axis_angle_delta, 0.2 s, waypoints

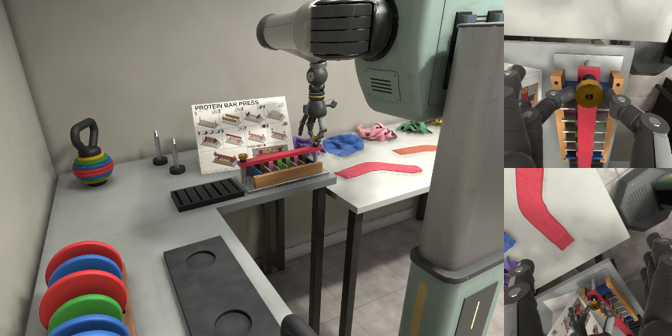R 420 -272 261, 1 0 -100, -87 49 0, 126, tips 0 -76 145, 23 74 147, 0 74 147, -23 74 147. L 543 -52 139, -1 0 -100, -100 4 1, 28, tips 0 25 144, 23 -78 145, 0 -21 146, -23 -78 145. Base. Camera -487 682 548, 84 -37 -39, -42 -91 -4

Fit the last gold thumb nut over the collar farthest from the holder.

right position: 0.0 0.0 0.0; gripper: 12.6; thumb: 0.0 0.1 0.0; index: 0.0 -0.1 0.0; middle: 0.0 -0.1 0.0; ring: 0.0 0.0 0.0
left position: 0.0 0.0 -0.1; gripper: 1.3; thumb: 0.0 -1.1 -0.3; index: 0.0 0.0 0.0; middle: 0.0 1.7 -0.6; ring: 0.0 0.0 0.0
base: 0.0 0.0 0.0
